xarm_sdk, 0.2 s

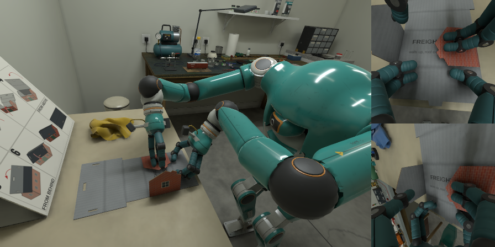R 586 -5 847, 1 66 -75, 0 -75 -66, 65, tips 0 -42 142, 12 40 143, -12 40 142. L 533 -9 811, 66 9 -74, 1 -99 -11, 53, tips 0 36 132, 12 -34 134, -12 -34 134. Base. Camera 672 380 1245, -32 -78 -54, -94 32 9
right.set_servo_cartesian([586.1, -5.5, 846.9, -139.0, -0.3, -0.5])
right.set_gripper_position(438)
right.move_thumb(0.0, -42.0, 141.8)
right.move_index(11.5, 39.7, 142.7)
right.move_middle(-11.5, 40.4, 142.1)
left.set_servo_cartesian([533.1, -8.8, 811.5, -171.3, -41.3, -5.2])
left.set_gripper_position(360)
left.move_thumb(0.0, 36.2, 132.2)
left.move_index(11.5, -34.1, 133.7)
left.move_middle(-11.5, -34.3, 133.8)
base.move(0.0, 0.0, 0.0)

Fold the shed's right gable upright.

right.set_servo_cartesian([576.1, -3.7, 843.3, -138.8, -0.1, -0.4])
right.set_gripper_position(454)
right.move_index(11.5, 40.8, 143.0)
right.move_middle(-11.5, 44.3, 142.8)
left.set_servo_cartesian([522.0, -9.3, 804.4, -171.9, -40.9, -4.9])
left.set_gripper_position(372)
left.move_thumb(0.0, 37.7, 132.7)
left.move_index(11.5, -34.8, 133.7)
left.move_middle(-11.5, -33.4, 135.7)
base.move(0.0, 0.1, 0.0)
